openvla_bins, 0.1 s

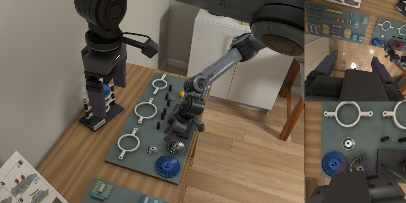R 67 143 1221, -44 62 65, 13 -67 73, 38. L -93 -13 625, -3 73 68, 33 -63 70, 94. Base. Camera 1042, 3 -73 -68

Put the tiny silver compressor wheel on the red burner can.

114 132 127 126 130 122 103 128 128 128 128 128 128 255 128 128 128
